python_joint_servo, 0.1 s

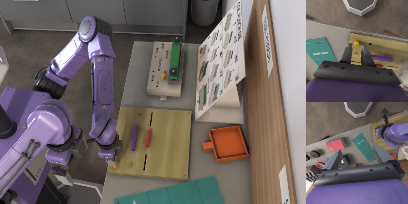R joints 158 29 71 89 96 138 -172, 346 -102 354, 0 1 -100, 1 100 1, 94. L joints 140 28 59 123 -30 -80 105, 355 62 61, 0 1 -100, -12 99 1, 30. Torso joints 726. Base. Camera 678 -423 1148, -18 56 -81, 97 23 -6
right.servo_j([2.766, 0.509, 1.238, 1.559, 1.683, 2.407, -3.002])
right.gripper.move(0.094)
left.servo_j([2.447, 0.491, 1.033, 2.154, -0.524, -1.394, 1.826])
left.gripper.move(0.030)
torso.move(0.726)
base.move(0.000, 0.000, 0.000)

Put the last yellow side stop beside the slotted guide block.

right.servo_j([2.767, 0.511, 1.238, 1.561, 1.683, 2.407, -3.002])
left.servo_j([2.430, 0.485, 1.028, 2.160, -0.554, -1.365, 1.828])
